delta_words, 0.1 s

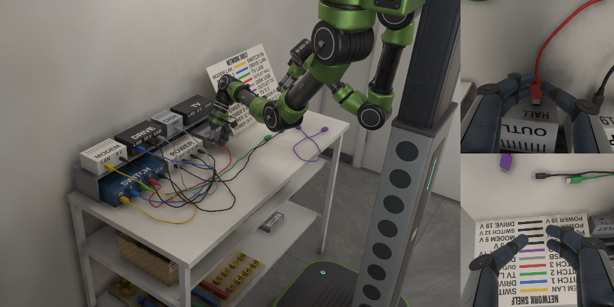R 249 794 1851, -36 90 26, -58 0 -82, 25, tips 0 -21 146, 12 20 146, -12 21 147. L -15 951 1667, 4 99 11, -66 11 -75, 8, tips 0 12 144, 12 -11 145, -12 -14 146. Base. Camera 1764, 2 51 86, 100 -3 0

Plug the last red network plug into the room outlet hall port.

R right 0 tipaway 0 open 1t500500500i500500500m500500500 L left 6 away 5 close 8t500484492i500513495m500513494 B500500500
